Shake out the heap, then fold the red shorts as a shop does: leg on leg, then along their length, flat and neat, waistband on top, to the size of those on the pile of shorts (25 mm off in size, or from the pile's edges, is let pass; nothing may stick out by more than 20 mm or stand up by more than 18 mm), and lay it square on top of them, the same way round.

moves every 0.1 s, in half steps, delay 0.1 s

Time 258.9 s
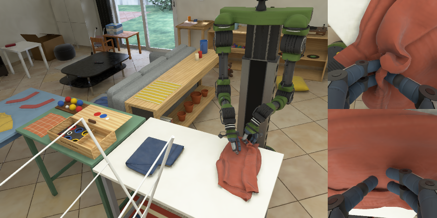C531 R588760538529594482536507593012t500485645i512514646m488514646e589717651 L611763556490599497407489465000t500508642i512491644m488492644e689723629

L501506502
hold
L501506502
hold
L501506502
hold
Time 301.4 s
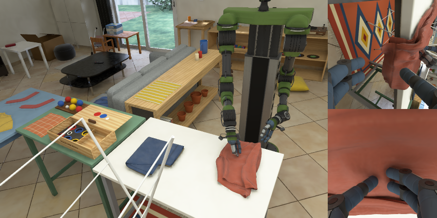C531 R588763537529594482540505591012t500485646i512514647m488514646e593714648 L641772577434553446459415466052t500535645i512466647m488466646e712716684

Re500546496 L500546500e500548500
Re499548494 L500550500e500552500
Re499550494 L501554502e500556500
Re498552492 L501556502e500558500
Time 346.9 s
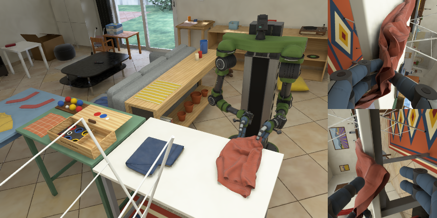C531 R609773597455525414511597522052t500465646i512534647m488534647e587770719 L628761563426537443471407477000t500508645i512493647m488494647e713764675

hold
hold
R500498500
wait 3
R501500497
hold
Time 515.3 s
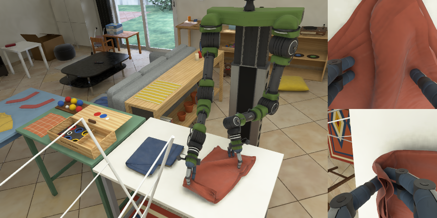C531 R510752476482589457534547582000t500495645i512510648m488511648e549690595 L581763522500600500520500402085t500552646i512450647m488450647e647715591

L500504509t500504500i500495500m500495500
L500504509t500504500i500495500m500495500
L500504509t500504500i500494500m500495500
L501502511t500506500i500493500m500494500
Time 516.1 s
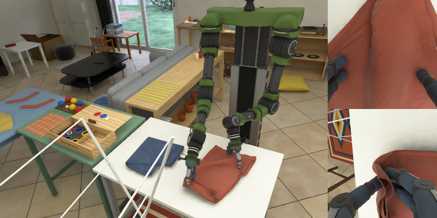C531 R510752476482589457534547582000t500495645i512510648m488511648e549690595 L581764525500600500520500402109t500563645i512437646m488438647e648715592

L500502509t500505500
Lt500503500
Lt500499501i500501501m500499500
Lt500490502i500509502m500507502
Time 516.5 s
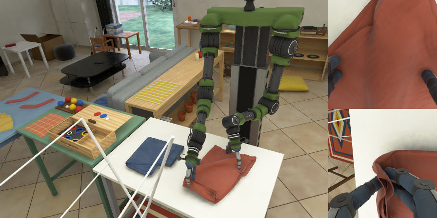C531 R510752476482589457534547582000t500495645i512510648m488511648e549690595 L581764526500600500520500402120t500569645i512431645m488432646e648716592

Lt500481503i500515503m500514503
Lt500473502i500521503m500520503
L501502502t500480501m500516502
Lt500491499i500510500m500509500
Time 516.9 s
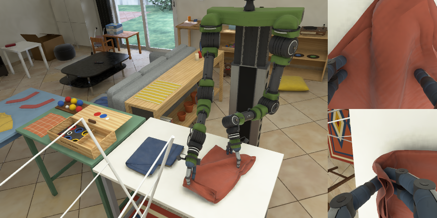C531 R510752476482588457534547582000t500495645i512510648m488511648e549690595 L580764526500600500520500402095t500554648i512442648m488442648e648716592

Li500506499m500506499
hold
Lt500499499i500504499m500505499
Lt500500499
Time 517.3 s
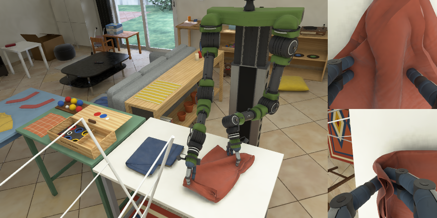C531 R510752476482589457534547582000t500495645i512510648m488511648e549690595 L580764526500600500520500402078t500545646i512451647m488450648e648716592

hold
Lt500499500i500504500m500504500
Li500503500m500503500
Lt500499500
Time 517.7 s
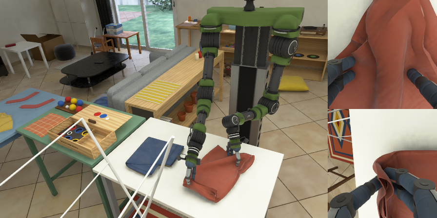C531 R510752476482589457534547582000t500495645i512510648m488511648e549690595 L580764526500600500520500402077t500546646i512452647m488452647e648716592

hold
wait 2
L501484502t500501500i500501500m500502500
L503468501t500503500i500499500m500499500
L503450501t500507500i500495500m500495500
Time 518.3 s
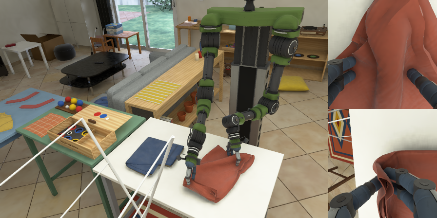C531 R510752476482589457534547582000t500495645i512510648m488511648e549690595 L580763526500600500520500402076t500546646i512453646m488453647e648716592

L501440502t500505500i500496500m500497500
L501440502498504501500t500505500i500495500m500496500
L504444503498508501500t500501500i500499500m500500499
L512448503497512499500
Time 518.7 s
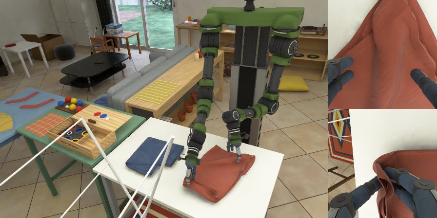C531 R510752476482589457534547582000t500495645i512510648m488511648e549690595 L581754526500600500518500402087t500552646i512448647m488449647e647715592

L524452504496516500500t500497500i500504500m500503500
L537454505496520500500t500495500i500505500m500504500
L549456506496522500500t500498500i500503500m500504500
L563460508496522500500t500497500i500503500m500504500
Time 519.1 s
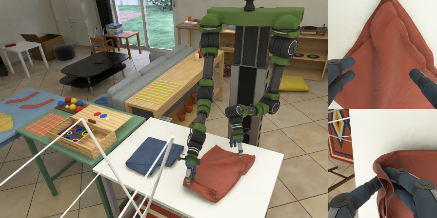C531 R510752476482589457534547582000t500495645i512510648m488511648e549690595 L585747526500600498509498400080t500549646i512452647m488452646e651716594

L573464510496522500500t500490499i500508500m500509500
L583468512496520500500t500496500i500504500m500504500
L589472511495520498500t500496500i500504500m500505500
L594478511495520498500t500489499i500510499m500510499
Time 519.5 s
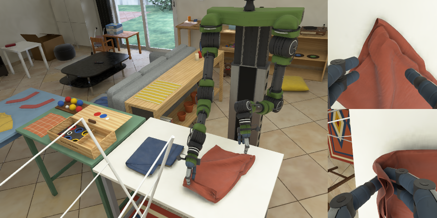C531 R510752476482589457534547582000t500495645i512510648m488511648e549690595 L595742527499600496499496400069t500543645i512457647m488458646e657717598

L594484511496518500500t500497500i500502500m500502500
L592488512496516500500t500490499i500508500m500507500
L583492512496514500500t500502501i500500501m500498501
L560494510497510499500
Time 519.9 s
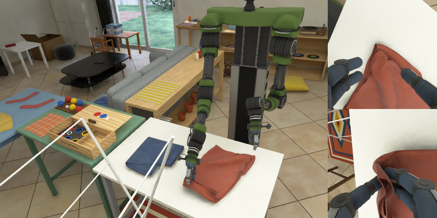C531 R511752476482589457534547582000t500495645i512510648m488511648e549690595 L611739529499600493488493401053t500535645i512464647m488465646e669716610

Lt500504500i500498500
L512498503m500499500
hold
hold
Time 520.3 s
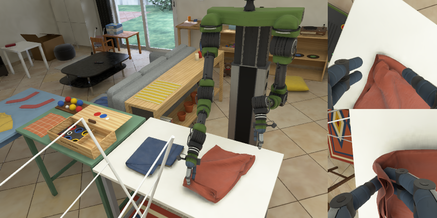C531 R511752476482589457534547582000t500495645i512510648m488511648e549690595 L615739529499600493486493401059t500539645i512462647m488462647e670715613

hold
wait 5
L489502492500502500500t500499500i500501500m500501500
L477504480500504500500t500494500i500504500m500504500
L463506469502508499500t500497500i500503500
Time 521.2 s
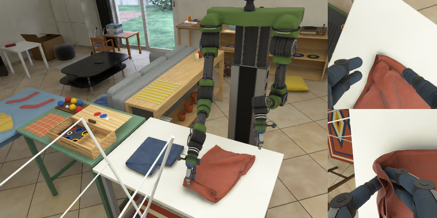C531 R511752476482589457534547582000t500495645i512510648m488511648e549690595 L615739529499600493485493401059t500538645i512463647m488463647e669716611

L456508463502508499500t500495500i500505500m500505500
L450512459502510499500t500495500i500505500m500505500
L447514457502510499500i500505500m500505500
L443516454503512501500t500495500i500505500m500505500
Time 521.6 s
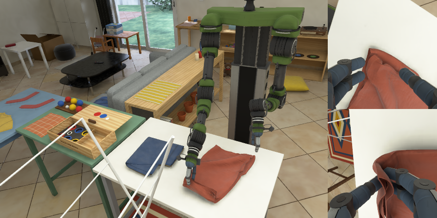C531 R510752476482589457534547582000t500495645i512510648m488511648e549690595 L608741523499600494481494402047t500532645i512468647m488468647e663717604

L440518453503512501500t500495500i500505500m500506500
L440522451503512501500t500495500i500505500m500506500
L437524450500512500500t500498500i500502500m500502500
L437524450500512500500t500492498i500507498m500507498
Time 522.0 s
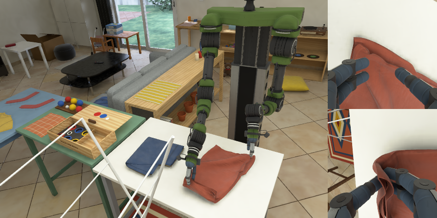C531 R510752476482589457534547582000t500495645i512510648m488511648e549690595 L600744516499600496476496403037t500527645i512473647m488474647e658717598

L435526451500512500500t500497499i500503499m500503499
L435526451503512501500t500491497i500507498m500508498
L433528452504512500500t500503501i500499501m500498501
L435530455504510500500
